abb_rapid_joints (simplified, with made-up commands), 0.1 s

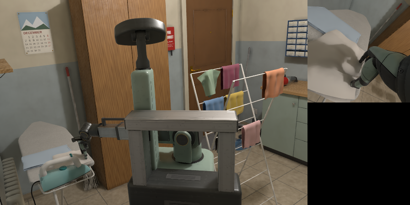R joints -82 86 101 101 -27 -59 48, 210 682 911, 0 0 -100, 74 67 0, 46, tips 15 5 125, 15 89 125, 7 43 75, -10 41 66. Torso joints 644. Camera -1105 -122 1656, 93 23 -28, 22 -97 -7
MoveAbsJ [-81.5,86.2,101.3,101.3,-26.5,-58.6,47.7], v10, fine, tool0;
g_MoveTo 46.3;
Set_thumb [15.1,4.7,124.5];
Set_index [14.7,88.7,125.3];
Set_middle [6.7,43.3,74.7];
Set_ring [-10.0,40.6,66.3];
Set_torso [644.3];

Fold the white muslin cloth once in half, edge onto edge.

g_MoveTo 45.8;
Set_thumb [15.1,5.3,124.5];
Set_index [14.8,88.9,125.3];
Set_ring [-10.1,40.6,66.4];
